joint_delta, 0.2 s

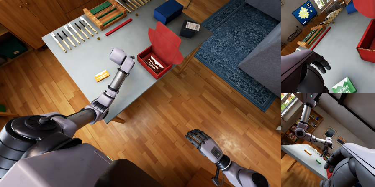R joints -29 72 125 145 -40 -96, 302 -215 922, 16 62 -77, 19 74 64, 26, tips 15 26 125, 22 67 125, 5 67 125, -13 68 121, -33 69 109. L joints 15 9 98 -17 -86 43, 527 393 859, 0 0 -100, -70 -71 0, 63, tips 15 -8 125, 24 -86 126, 5 -86 125, -11 -40 66, -27 -38 60. Torso joints 598. Base. Camera 204 28 1523, 26 17 -95, 55 -84 0

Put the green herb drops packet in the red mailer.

R500501500501501499499t500500500i500500500m500500500r500500500l500500500 L497498489496513506499t500499500i500500500m500500500r500500500l500501500 B500500500
